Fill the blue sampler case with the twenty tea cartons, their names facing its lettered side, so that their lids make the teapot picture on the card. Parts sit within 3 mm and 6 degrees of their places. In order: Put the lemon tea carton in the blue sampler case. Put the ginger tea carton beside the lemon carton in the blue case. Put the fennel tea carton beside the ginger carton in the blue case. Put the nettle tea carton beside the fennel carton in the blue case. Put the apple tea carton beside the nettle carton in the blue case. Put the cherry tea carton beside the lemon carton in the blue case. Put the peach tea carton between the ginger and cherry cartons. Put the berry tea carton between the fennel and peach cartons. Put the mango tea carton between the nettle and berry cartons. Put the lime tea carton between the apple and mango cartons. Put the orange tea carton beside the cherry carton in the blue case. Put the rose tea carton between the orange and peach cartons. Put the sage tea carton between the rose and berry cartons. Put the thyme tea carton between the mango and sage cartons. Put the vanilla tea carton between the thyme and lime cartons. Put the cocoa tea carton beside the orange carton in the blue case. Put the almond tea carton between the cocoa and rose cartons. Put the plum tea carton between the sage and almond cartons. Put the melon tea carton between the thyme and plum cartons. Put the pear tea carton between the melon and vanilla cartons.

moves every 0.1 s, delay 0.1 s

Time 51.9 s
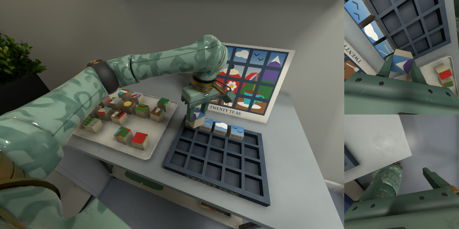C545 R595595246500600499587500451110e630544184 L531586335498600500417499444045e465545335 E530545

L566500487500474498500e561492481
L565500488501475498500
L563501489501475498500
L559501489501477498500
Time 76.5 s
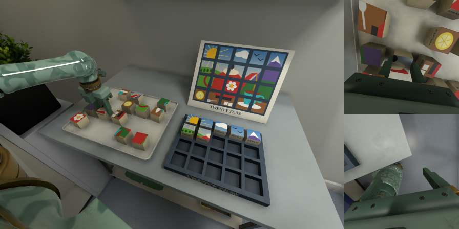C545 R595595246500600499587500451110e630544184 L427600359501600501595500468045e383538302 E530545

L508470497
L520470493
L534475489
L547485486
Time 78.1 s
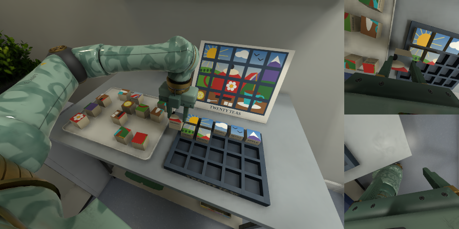C545 R595595246500600499587500451110e630544184 L510586334499600500594501467045e435538336 E530545

L559499481
L557500482e558501494
L553500484e552503491
L540503488e539504491
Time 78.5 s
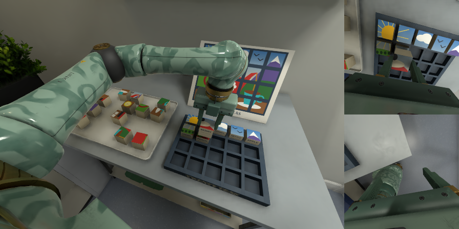C545 R595595246500600499587500451110e630544184 L538586326499600499594501466045e467537335 E530545

L526506492501500499500
L513507496
L504507499
L500506500
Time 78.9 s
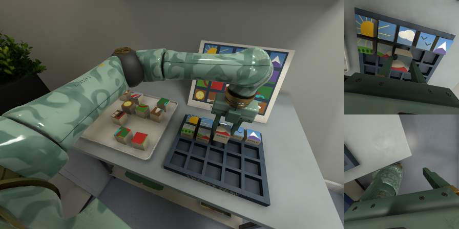C545 R595595246500600499587500451110e630544184 L546589323500600500594500466045e474538333 E530545

L499503501
hold
L500500500
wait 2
L499503499
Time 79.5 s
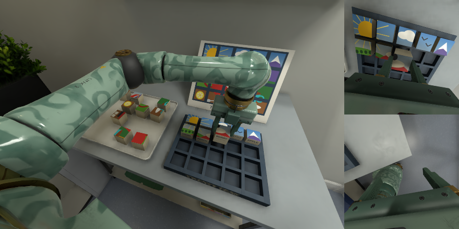C545 R595595246500600499587500451110e630544184 L546590324500600500594500466045e474539333 E530545

L499507499
L499509499
L500510500
L500511500
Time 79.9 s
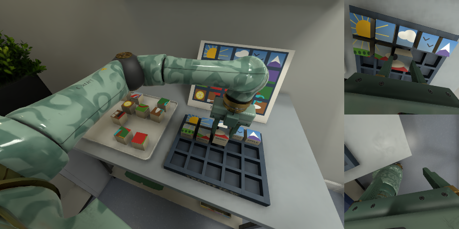C545 R595595246500600499587500451110e630544184 L546593323500600500594500466045e474541333 E530545

L500511499
L500510499
L500510499
L500509500
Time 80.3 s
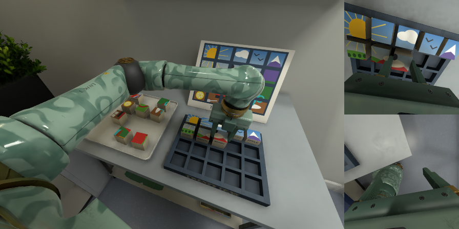C545 R595595246500600499587500451110e630544184 L546598323500600500594500466045e474545333 E530545

L500506500500500500510
L500503500500500500504
L499501500
hold
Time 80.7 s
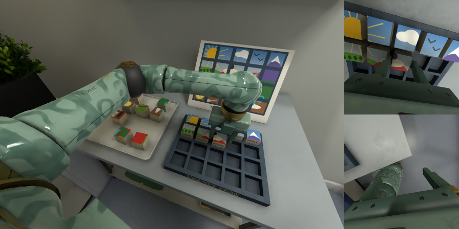C545 R595595246500600499587500451110e630544184 L546601323500600500594500466049e474546333 E530545

hold
hold
L500492500
L499485500
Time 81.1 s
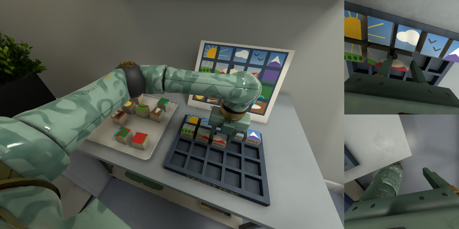C545 R595595246500600499587500451110e630544184 L546600323500600500594500466049e474545333 E530545

L498478501
L494475503500500500513
L484480511e484491505
L473488519e472498508
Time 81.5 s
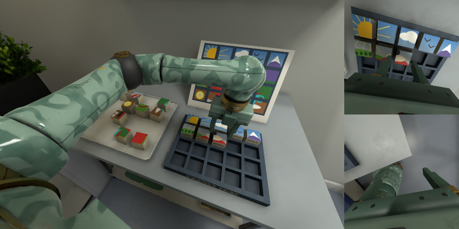C545 R595595246500600499587500451110e630544184 L542591326500600500594500466062e470540334 E530545

L462495527e462500509
L455498534e454502508
L452499535e452504505
L451500535
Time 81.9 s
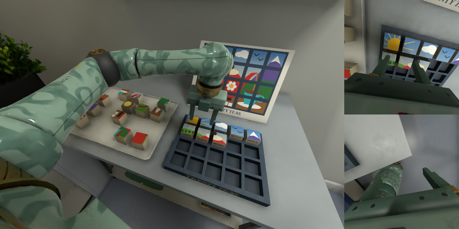C545 R595595246500600499587500451110e630544183 L524589339500600500594500466062e451541337 E530545

L450500536
L450500536
L451500536
L451499536
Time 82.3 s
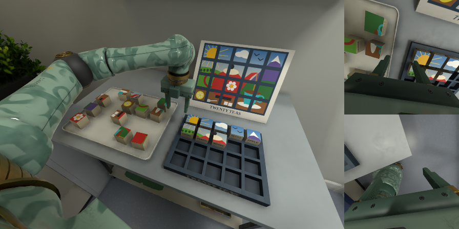C545 R595595246500600499587500451110e630544183 L502589355500600500594500466062e432542336 E530545

L451499535
L451500535
L451501536
L451502536
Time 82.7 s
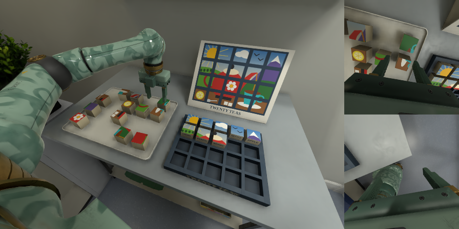C545 R595595246500600499587500451110e630544184 L480589371500600500594500466062e420542332 E530545

L452505535
L455507533
L464507526
L474507518
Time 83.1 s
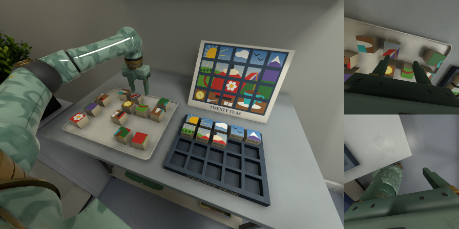C545 R595595246500600499587500451110e630544183 L461592385500600499594500466062e415544329 E530545

L486505510
L495502504
L500500501
hold
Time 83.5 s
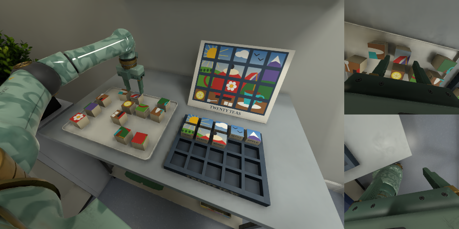C545 R595595246500600499587500451110e630544184 L457594388500600500594500466062e414545329 E530545

hold
L500504500
L501509501500501500500
L501516502
L500521501
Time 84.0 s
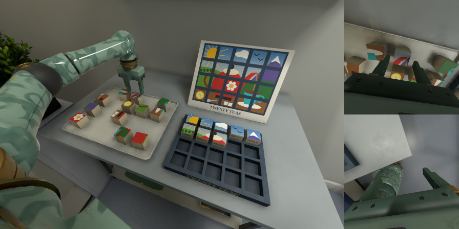C545 R595595246500600499587500451110e630544184 L457597388500600500594500465062e415546329 E530545

L500518500
L500510499500500499478
L500503499
hold
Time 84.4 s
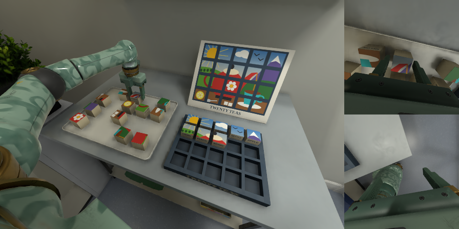C545 R595595246500600499587500451110e630544184 L457603388500600500594500465048e415549329 E530545

L500499500
hold
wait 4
L499492499
L500483499
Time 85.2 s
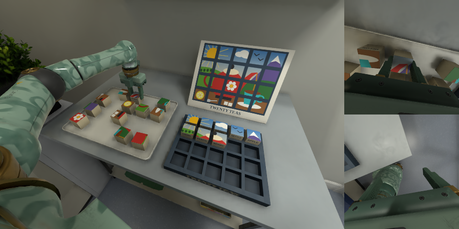C545 R595595246500600499587500451110e630544184 L457603388500600500594499465044e415549329 E530545

L502474498
L506469495
L517470488
L529475480
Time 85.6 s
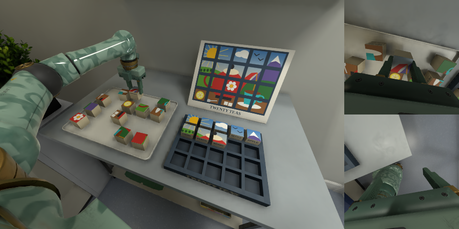C545 R595595246500600499587500451110e630544184 L459593387501600500594500465044e415545329 E530545

L540485472
L548494466
L551498464
L551499463
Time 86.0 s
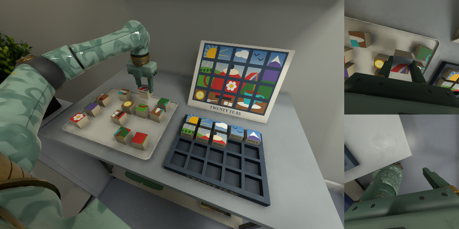C545 R595595246500600499587500451110e630544184 L478586374500600500594500465044e421541332 E530545

L551500464
L551500464500500500500
L551500464
L551500464e539500506
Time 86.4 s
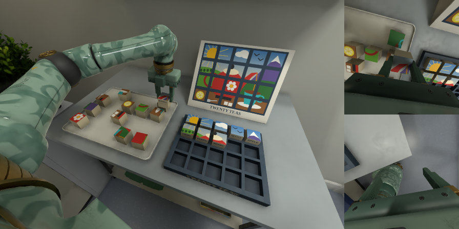C545 R595595246500600499587500451110e630544184 L501586359500600501594501465044e435539336 E530545

L551499464
L550499464
L550499464
L550499464
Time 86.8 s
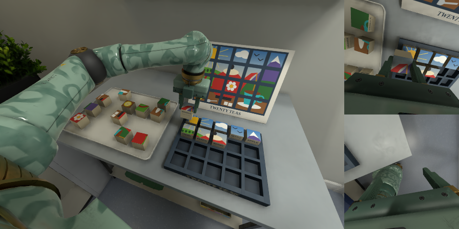C545 R595595246500600499587500451110e630544184 L523586343499600500594501465044e454538337 E530545

L550499465e549499492
L550499465
L549500465
L545500468500499499500
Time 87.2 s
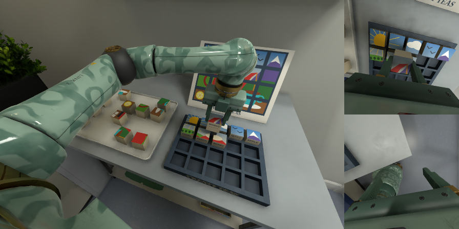C545 R595595246500600499587500451110e630544184 L546586328499600500594501465044e477536332 E530545

L534503476
L522505484
L511507493
L503507498
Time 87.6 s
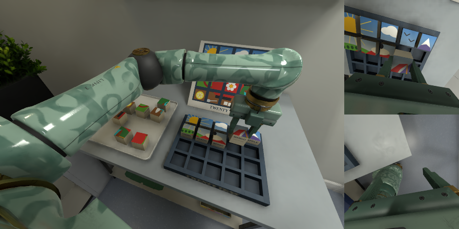C545 R595595246500600499587500451110e630544184 L559588319499600500594501466044e487537327 E530545

L500505500
L499503500
hold
hold
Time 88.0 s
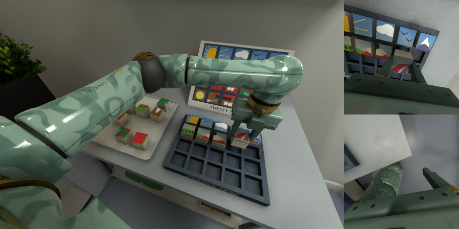C545 R595595246500600499587500451110e630544184 L559590318500600500594500466044e487538327 E530545

L500499500
hold
L500500500
L499505500
L499510500
L499513500
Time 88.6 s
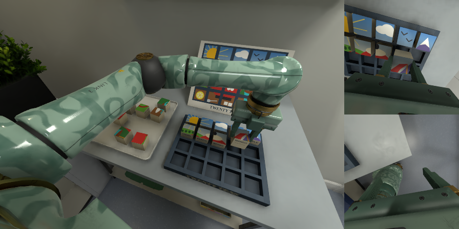C545 R595595246500600499587500451110e630544184 L559592319500600500594500466044e487540327 E530545

L500514500
L500513500e500513500
L499512500
L500511500
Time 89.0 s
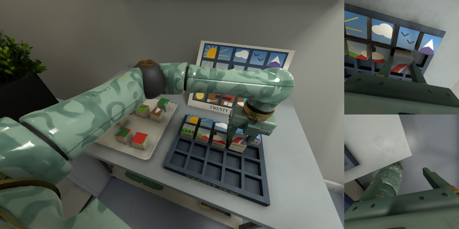C545 R595595246500600499587500451110e630544184 L559597319500600500594500466044e487543327 E530545

L500510499
L500508499
L500506500500500500510
L500504500500500500504
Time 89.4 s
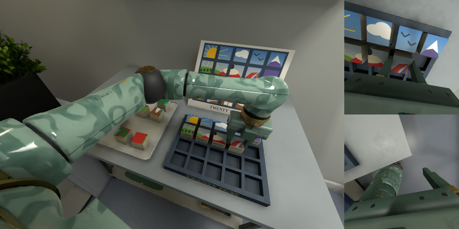C545 R595594246500600499587500451110e630544184 L559602319500600500594500466044e487547327 E530545

hold
hold
hold
L499499499
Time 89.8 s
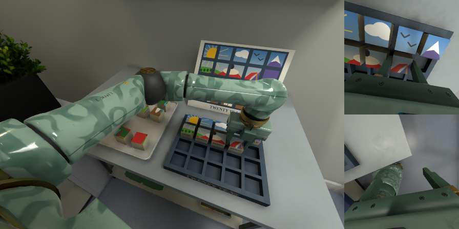C545 R595594246500600499587500451110e630544184 L559603319500600500594500466048e487547326 E530545

hold
hold
L500491500
L500482500
L497474500500501500500
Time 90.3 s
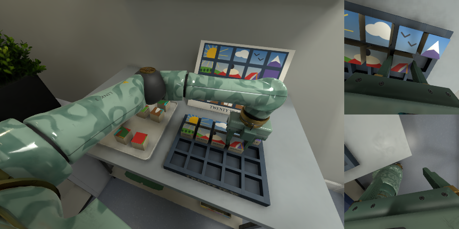C545 R595594246500600499587500451110e630544183 L559600319500600500594500466048e487545327 E530545

L493471502500502500514
L481477506500506500500
L466486511500510500500
L452493515499514500500
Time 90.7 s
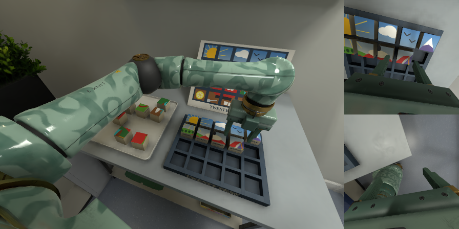C545 R595595246500600499587500451110e630544184 L553590321500600501592500460062e479539331 E530545

L443498518499517501500e446507517
L440500519500518501500e442510513
L439501520500518501500e440509509
L438501520500518501500e439508504
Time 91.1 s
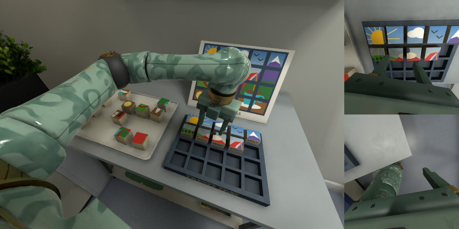C545 R595595246500600499587500451110e630545184 L529589328501600500579499438062e454543337 E530545

L438500520500518501500e439507498
L438500519500518501500e440506493
L438501519499518501500e442506488
L438501520499519501500e444505483
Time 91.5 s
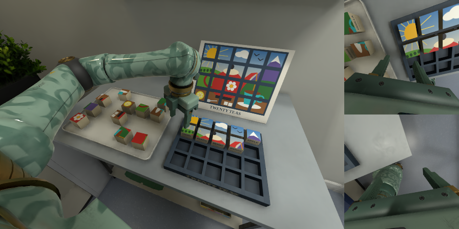C545 R595595246500600499587500451110e630544184 L502589337501600501559500419062e427545334 E530545

L438500520500518501500e447503479
L438500519500518501500
L438500519500518501500
L438500520500518501500
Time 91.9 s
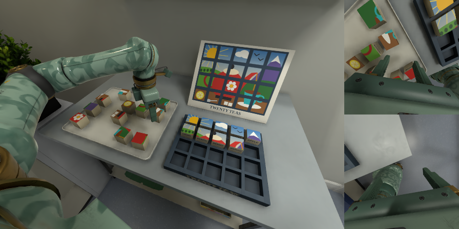C545 R595594246500600499587500451110e630544183 L475589345501600500534499406062e404546323 E530545

L438500520500518501500
L438500520500518501500
L438501520501518501500
L439501519501518501500
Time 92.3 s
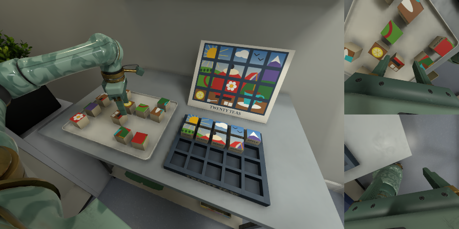C545 R595594246500600499587500451110e630544183 L452589353501600499511499401062e392542313 E530545

L439502519500518500500
L440505519500518500500
L444506518501517501500
L455507514501514501500
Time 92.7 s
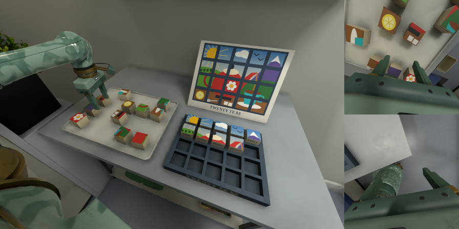C545 R595594246500600499587500451110e630544183 L422591362501600500480500402062e382536301 E530545

L468507510501510501500
L482505506500505500500
L493503502500502500500
hold
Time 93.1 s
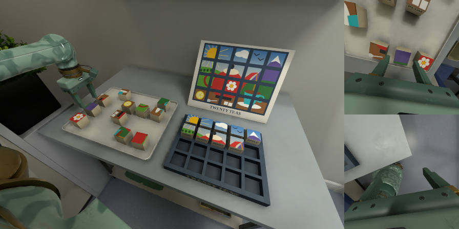C545 R595594246500600499587500451110e630544183 L410593366501600499468500405062e382536299 E530545

hold
hold
hold
L500504499
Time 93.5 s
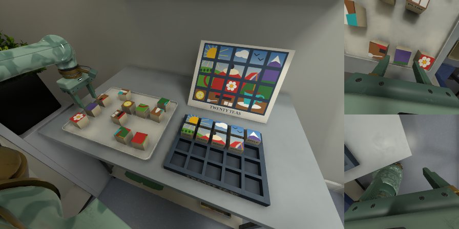C545 R595594246500600499587500451110e630544184 L410593366500600500468500405062e382535299 E530545

L501509498
L501517498
L500522498
L500518499
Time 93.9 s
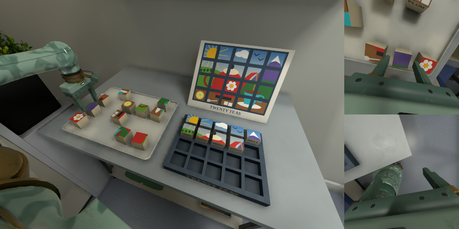C545 R595594246500600499587500451110e630544184 L410599365500600500468500405062e382536299 E530545

L500511500500500500478
hold
hold
hold
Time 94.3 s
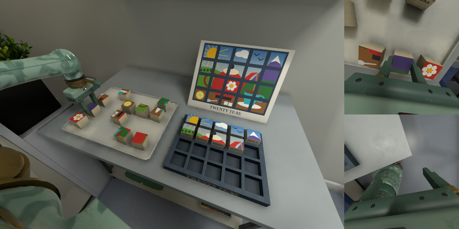C545 R595594246500600499587500451110e630544184 L410603365500600500468500405045e382536300 E530545

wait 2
L500491499
L500482499
L502474499
L508469497500498500500
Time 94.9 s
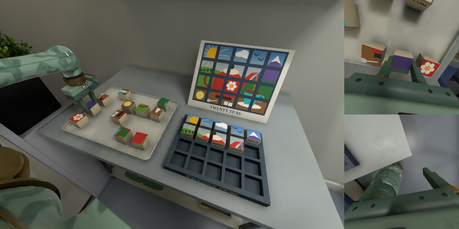C545 R595594246500600499587500451110e630544184 L410600365500600500468500405045e382536299 E530545

L521470493500494500500
L535474488500490500500
L548484484499487500500
L557494481499485500500
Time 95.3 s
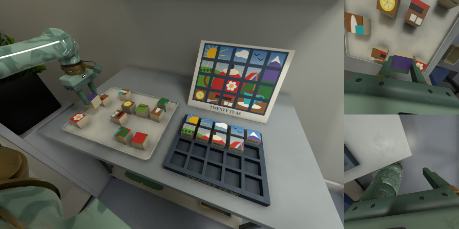C545 R595594246500600499587500451110e630544184 L422586362500600501479501402045e383536302 E530545

L561500480499484500500
L562500480500483499500e522513527
L562500479500483499500e527513529
L562500479500483500500e533512532
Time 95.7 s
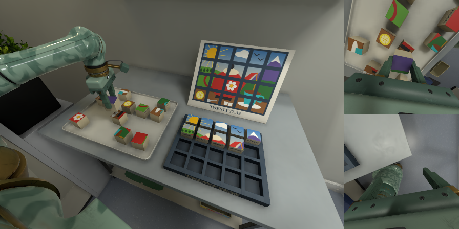C545 R595595246500600499587500451110e630544184 L448586354500600501504501400045e392543313 E530545

L562501479499483500500
L561499480499483499500
L560499479500483499500
L561499479500483499500
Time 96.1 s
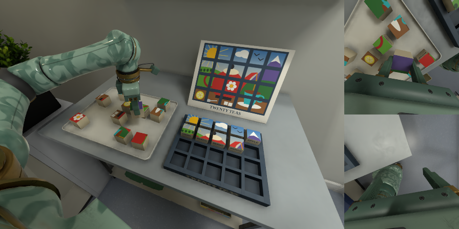C545 R595595246500600499587500451110e630544184 L475586345499600500529500404045e410546327 E530545

L562500479500483499500
L561500479500483499500
L561499480500483499500
L561499480500483499500e560495510
